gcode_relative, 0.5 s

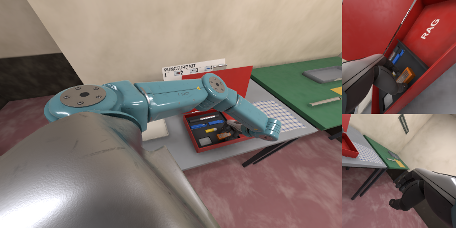R 540 -251 174, 34 3 -94, 94 9 34, 37, tips 15 21 124, 21 73 125, 4 73 125. L 527 177 36, -24 8 -97, -29 -96 0, 13, tips 16 -27 124, 16 -66 125, 6 -45 63. Base. Head 57 49. Camera 103 65 582, 36 55 -75, 84 -54 0

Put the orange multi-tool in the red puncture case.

T1 G91 G1 X0.0 Y0.0 Z0.0 A0.0 B0.0 C0.0 S37.2
T2 G91 G1 X0.2 Y0.7 Z-0.9 A0.0 B0.0 C0.0 S15.8
T2 M100 (thumb) -2.0 23.6 7.1
T2 M100 (index) -2.5 -21.8 7.1
